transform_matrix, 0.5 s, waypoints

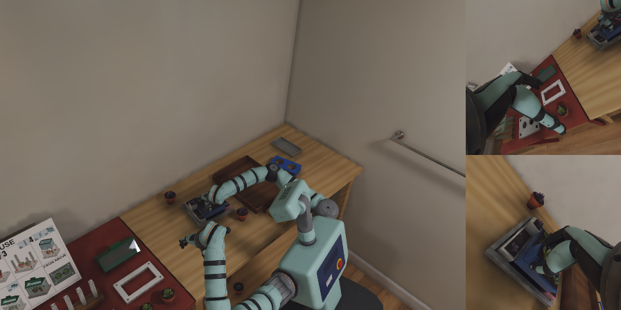R 645 -27 85, -2 -11 -99, 94 -33 2, 26, tips 13 18 104, 19 57 105, 3 57 105. L 413 341 314, 0 0 -100, -100 0 0, 81, tips 13 10 103, 18 -89 104, 3 -90 105. Base. Camera -187 1010 1500, 43 -64 -63, -82 -57 3
right matrix: 0.331 0.943 -0.019 0.645 0.937 -0.331 -0.109 -0.027 -0.109 0.018 -0.994 0.085; gripper: 0.026; thumb: 0.013 0.018 0.104; index: 0.019 0.057 0.105; middle: 0.003 0.057 0.105
left matrix: 0.000 -1.000 0.000 0.413 -1.000 0.000 -0.001 0.341 0.001 0.000 -1.000 0.314; gripper: 0.081; thumb: 0.013 0.010 0.103; index: 0.018 -0.089 0.104; middle: 0.003 -0.090 0.105
base: 0.000 0.000 0.000

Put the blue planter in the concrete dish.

right matrix: 0.331 0.944 -0.017 0.645 0.937 -0.331 -0.109 -0.027 -0.109 0.020 -0.994 0.059; gripper: 0.012; thumb: 0.015 0.042 0.097; index: 0.017 0.042 0.101; middle: 0.003 0.047 0.100
left matrix: 0.000 -1.000 0.001 0.412 -1.000 0.000 0.000 0.340 0.000 -0.001 -1.000 0.314
